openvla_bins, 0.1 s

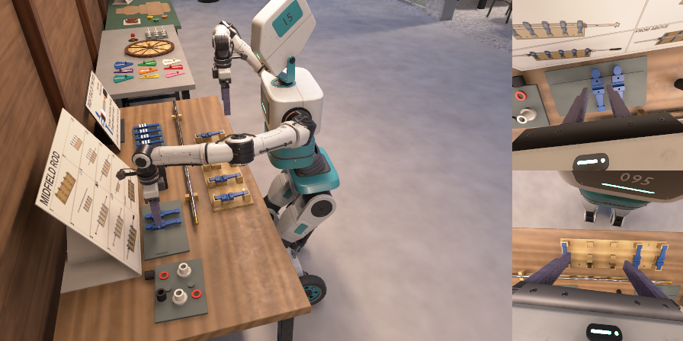R -125 -274 1627, 2 81 59, 15 58 -80, 128. L -346 164 1378, 2 81 59, -26 -57 78, 44. Base. Camera 994, -2 -81 -59

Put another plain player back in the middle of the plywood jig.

128 128 128 128 128 128 255 128 128 128 128 128 128 88 128 128 128
